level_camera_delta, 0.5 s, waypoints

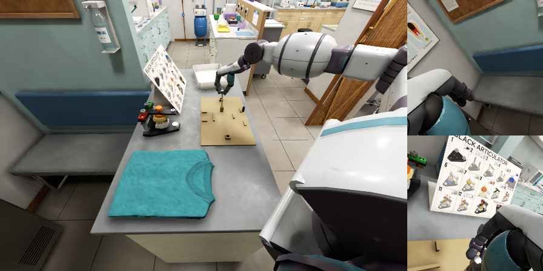R 105 427 756, -5 100 4, -79 -7 61, 5, tips 21 47 152, 33 73 154, 8 72 154. L -564 106 208, 0 100 0, 73 1 -68, 119, tips 22 14 152, 30 -130 154, 6 -130 154. Base. Head -47 45. Camera 572, 0 71 70, 100 0 0

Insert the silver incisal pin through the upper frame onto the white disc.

R345429413498463500495t501509497i499495498m500496499 L500500500 B500500500
